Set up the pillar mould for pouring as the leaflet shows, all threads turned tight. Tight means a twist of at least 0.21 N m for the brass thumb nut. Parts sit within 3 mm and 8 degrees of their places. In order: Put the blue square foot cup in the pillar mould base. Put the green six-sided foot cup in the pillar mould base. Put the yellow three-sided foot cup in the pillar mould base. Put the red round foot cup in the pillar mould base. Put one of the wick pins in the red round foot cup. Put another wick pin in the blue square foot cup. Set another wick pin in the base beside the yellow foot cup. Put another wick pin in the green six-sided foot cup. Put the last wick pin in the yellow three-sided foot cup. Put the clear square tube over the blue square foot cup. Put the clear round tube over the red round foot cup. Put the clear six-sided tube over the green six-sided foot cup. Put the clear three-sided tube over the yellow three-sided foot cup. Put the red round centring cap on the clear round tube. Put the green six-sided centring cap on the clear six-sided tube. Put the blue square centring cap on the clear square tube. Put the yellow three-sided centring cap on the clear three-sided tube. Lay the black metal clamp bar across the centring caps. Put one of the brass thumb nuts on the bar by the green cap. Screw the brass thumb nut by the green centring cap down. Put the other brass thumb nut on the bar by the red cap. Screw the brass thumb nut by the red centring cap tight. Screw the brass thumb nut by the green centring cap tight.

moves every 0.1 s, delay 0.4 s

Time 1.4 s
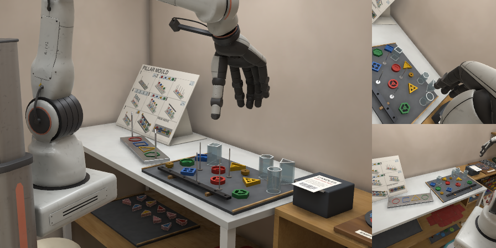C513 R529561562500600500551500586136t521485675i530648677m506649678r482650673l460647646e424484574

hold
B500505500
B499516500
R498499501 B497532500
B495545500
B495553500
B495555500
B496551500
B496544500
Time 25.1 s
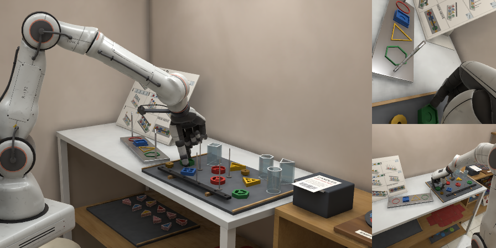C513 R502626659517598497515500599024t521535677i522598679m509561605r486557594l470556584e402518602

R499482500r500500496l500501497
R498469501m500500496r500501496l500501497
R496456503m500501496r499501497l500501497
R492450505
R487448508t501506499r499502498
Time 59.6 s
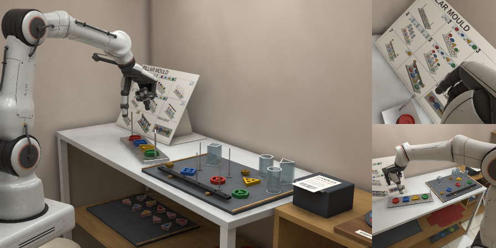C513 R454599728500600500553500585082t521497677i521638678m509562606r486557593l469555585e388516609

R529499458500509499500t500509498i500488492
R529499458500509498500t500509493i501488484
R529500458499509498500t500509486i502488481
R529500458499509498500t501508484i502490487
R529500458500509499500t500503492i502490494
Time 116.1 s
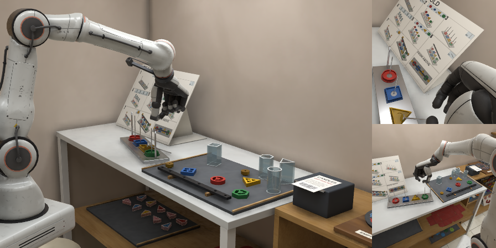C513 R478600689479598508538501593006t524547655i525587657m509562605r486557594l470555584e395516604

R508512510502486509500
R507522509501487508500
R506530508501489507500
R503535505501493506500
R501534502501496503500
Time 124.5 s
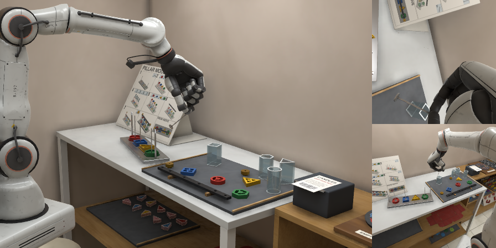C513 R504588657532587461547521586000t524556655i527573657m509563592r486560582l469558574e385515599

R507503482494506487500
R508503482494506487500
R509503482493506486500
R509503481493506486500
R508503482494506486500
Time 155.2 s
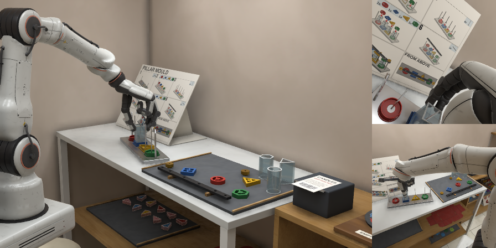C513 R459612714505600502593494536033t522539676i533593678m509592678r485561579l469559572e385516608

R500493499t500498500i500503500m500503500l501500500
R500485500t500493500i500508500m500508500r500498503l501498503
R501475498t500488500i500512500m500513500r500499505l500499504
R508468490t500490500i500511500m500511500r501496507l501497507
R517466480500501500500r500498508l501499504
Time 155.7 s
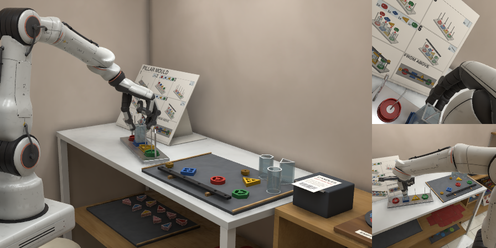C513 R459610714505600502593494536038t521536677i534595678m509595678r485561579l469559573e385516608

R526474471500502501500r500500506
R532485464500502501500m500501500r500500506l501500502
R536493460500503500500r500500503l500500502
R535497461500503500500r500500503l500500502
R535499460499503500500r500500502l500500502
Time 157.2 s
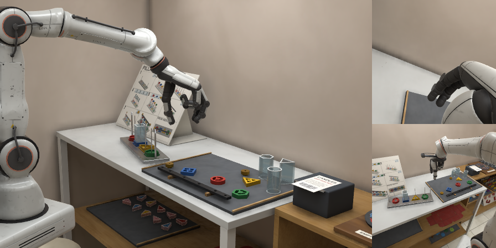C513 R501594666504600502596496527063t521524677i534609678m509609678r486557594l470556584e382514597

R534500462500503499500
R535499461499503499500
R535499461499503499500
R534499462
R534499462500503499500
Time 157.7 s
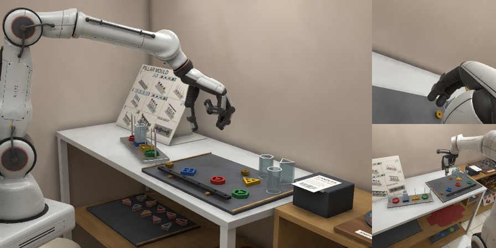C513 R520593645503600502597497522063t521524677i534609678m509609678r486557594l470556584e390515599

R534499461
R534500462499503499500
R534500463499503499500
R532502464499503500500
R530506466499503499500
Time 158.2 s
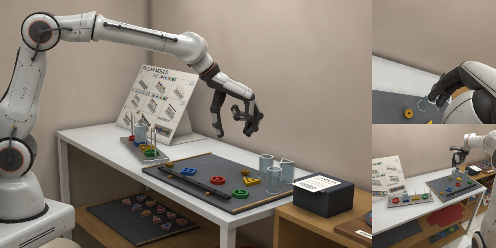C513 R540593624502600501598497518063t521524677i534609678m509609678r486557594l470556584e403518599

R529510468
R524516473500502499500
R518521480
R510522488
R503519496
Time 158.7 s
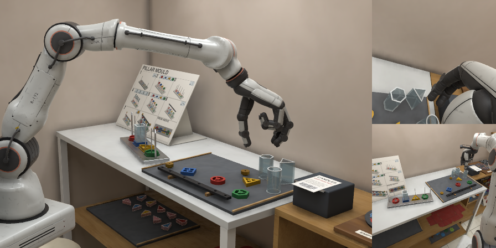C513 R558595604502600500599498513063t521524677i534609678m509609678r486557594l470556584e420524595

R499510500
hold
hold
hold
hold
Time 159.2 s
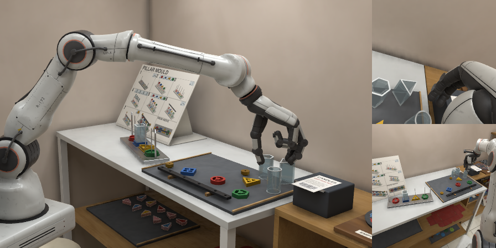C513 R565605596502600501599498512063t521524677i534609678m509609678r486557594l470556584e429530592

R499499500
hold
R498499501
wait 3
R499509500t500505500i500494500m500495500
R499518500
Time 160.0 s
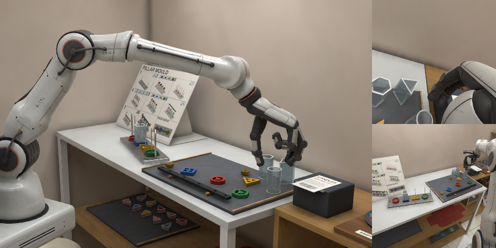C513 R565606596503600500599497512063t521524677i534609678m509609678r486557594l470556584e428530592

R499520500t500505500i500494500m500495500
R499513500t500504500i500494500m500495500
R498506500t500504500i500494500m500495500
Rt500504500i500494500m500495500
R499498500t500504500i500494500m500495500
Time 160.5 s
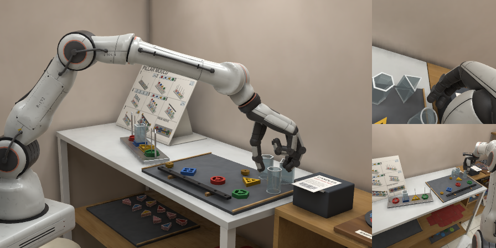C513 R565612596502600500599498512054t521528677i534603678m509605678r486557594l470556584e429530592

Rt500504500i500494500m500495500
Rt500505500i500494500m500495500
Rt500505500i500494500m500495500
Rt500500499i500499500m500495500
Rm500498499
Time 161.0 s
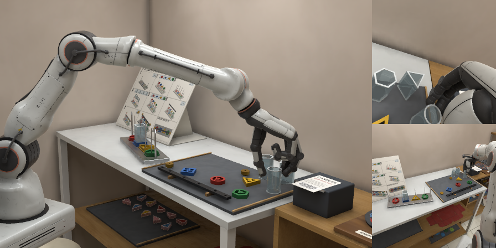C513 R564614596503600500599497512041t522534677i534594678m509597678r486557594l470556584e429530592

R499497500t500506499i499496499r500500499
R499487500t501511499i499494499m500498499r500500496l500501497
R499473501l501501496
R496459503i499494498m500497499r500500496
R493452507500499500500r500500496l501501496
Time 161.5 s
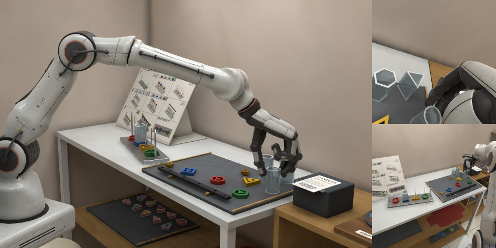C513 R564614596503600500599497512036t521534676i534591679m509592678r486557594l470556584e430530592

R488449513500498500500t501509498m500496498r500500496
R483453519500497501500t501511498r500501496l500501497
R477460526500496500500t501512497i499493498r500501496l500501497
R472469533500494500500m500496499r500501496l500501497
R467481538500493501500r500501496l500501497
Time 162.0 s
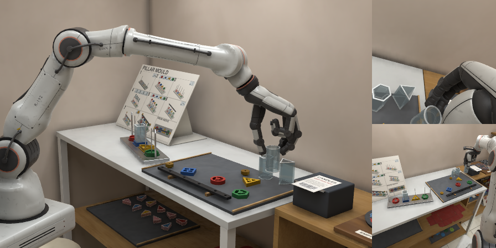C513 R563596598503600500599497513034t521536677i534590678m509592678r486557588l470557579e426528593

R465490540500493501500r499501497l500501497
R464497541500493501500
R464499541500493501500t501511498r499502498
R464500542501493501500
R463499542501493501500
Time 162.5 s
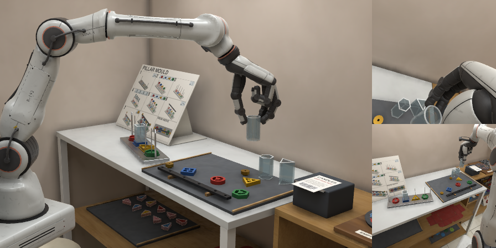C513 R548579615503600500597497522033t521537677i534590678m509592678r486558582l469559574e414522596

R464499542501493501500
R465500541500493501500
R464500542500493501500
R465499540501493501500
R464499541501493501500
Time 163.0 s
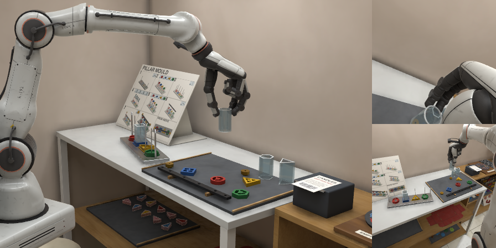C513 R529579638503600500594497534033t521536677i534590678m509592678r485560580l469559573e399517599

R464500541501493501500
R465500541501493501500
R465499541501492501500
R464500541500492501500
R464499541501493500500
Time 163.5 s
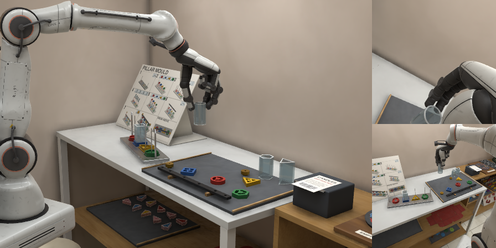C513 R510579660503600500589497546033t521536677i534590678m509592678r485560580l469559573e388515599

R464499541501493500500
R465499541501493501500
R465500541501493501500
R465500540501493501500
R465500541501493501500
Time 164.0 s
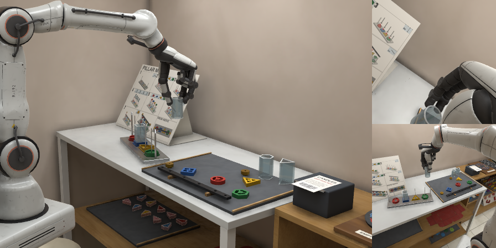C513 R491579683503600501582497558033t521536677i534590678m509592678r485560580l469559573e383515598

R465500541501493501500
R466500539501493501500
R466500539501493501500
R467503538501494501500
R470506536501494500500
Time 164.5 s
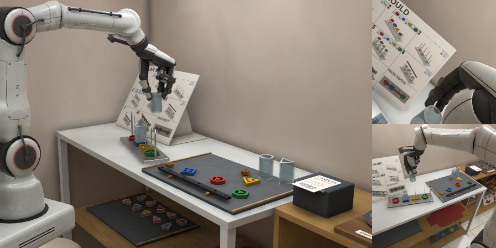C513 R472579706503600501573498568033t521536677i534590678m509592678r485560580l469559573e383515600

R475514529501495500500
R481522521501496501500
R490530511
R498535503
R501538498
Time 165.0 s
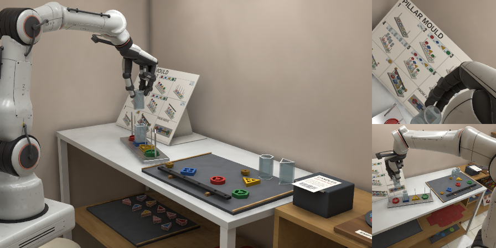C513 R455582727503600501565498576033t521536677i534590678m509592678r485560580l469559573e385515607

R501537498501500500500
R500529498t502512498r500502499
R500522498
R500512498
R500503499
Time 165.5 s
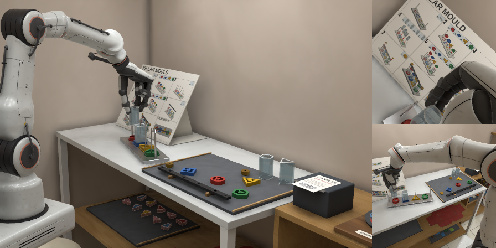C513 R451600731502600501563498578033t521536677i534590678m509592678r485560580l469559573e387516611

hold
hold
hold
hold
R501499498
hold
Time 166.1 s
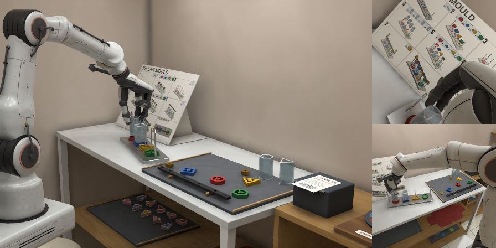C513 R451608731502600502563498578033t521537677i534590678m509592678r486561579l469559573e388517613

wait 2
R501499500500500502500
R502500500500500504500
R503501500501500504500
R503501500501500504500
R502502499
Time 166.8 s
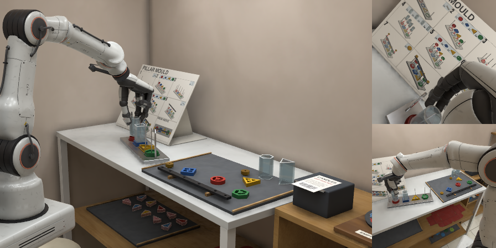C513 R451608731501600502563498578033t521537677i534590678m509592678r486561579l469559573e388517613

R500503499
R500502499
R501501499
R501500499500500499500
R500500499500500497500
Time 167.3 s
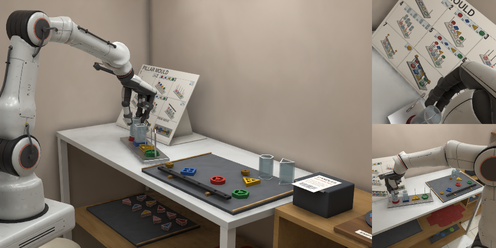C513 R452609732495600502563501578033t521537677i534590678m509592678r486561579l469559573e390517615

R498501499500500497500
R496502499500500497500
R497502499
R499502499
hold
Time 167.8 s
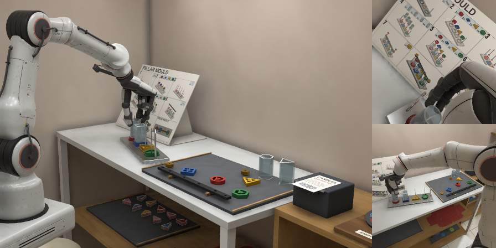C513 R452610732498600502563500578033t521537677i534590678m509592678r486561579l469559573e390517615

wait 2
R500499499t502509498i499495499m500497499
R500498499t500503500i500498500m500499500
Rt500499500i500501500m500501500
R500497499t500499500i500501500m500501500
R500496499t500498500i500502500m500502500
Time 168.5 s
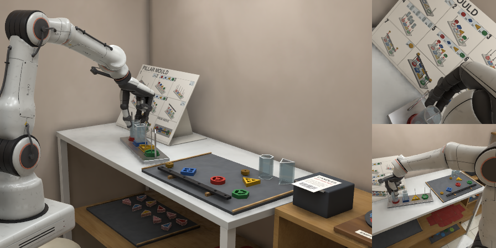C513 R452612732500600502563499578033t521537677i534590678m509592678r486561579l469559573e389517614

R500493499t500498500i500502500m500503500
R500484499t500495500i500507500m500506500r500499502l500499502
R502474497t500491500i500513500m500511500r500500505l500500504
R510467489t500489500i500515500m500513500r500497508l500499505
R521466480t500493500r500499504l500499505
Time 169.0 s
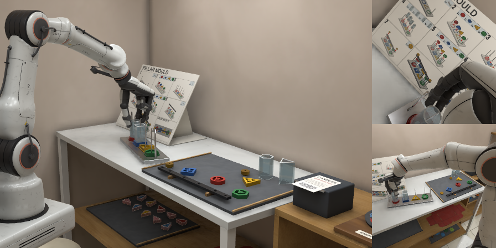C513 R452611732500600502563499578037t521534677i534592679m509594678r486561579l469559573e389517614

R531474471i500505499r500496506l501497507
R537485465500499500500r500498507l501497504
R538494463l501498504
R539497462t500501500r500500503l501500502
R540499461r500500501l501500502
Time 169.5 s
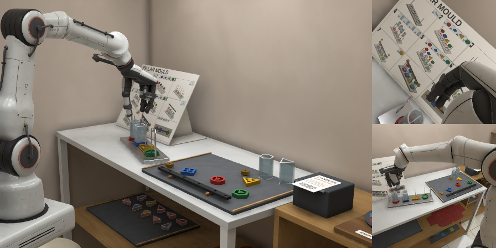C513 R456598727500600502563498578064t521523677i534608679m509608678r486559586l468558578e387516610

R539500462
R539499463499499499500
R539499463
R539500462
R538499463
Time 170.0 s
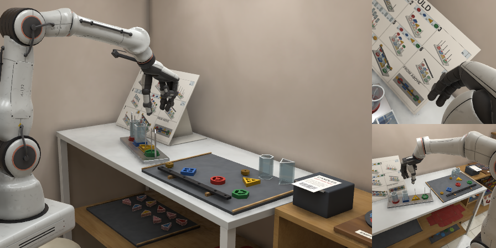C513 R477593708499600503562498579065t521523677i534610678m509609678r486557593l470555584e388515605

R539500462
R540499462500500499500
R539500463500499499500
R538499463
R539499463
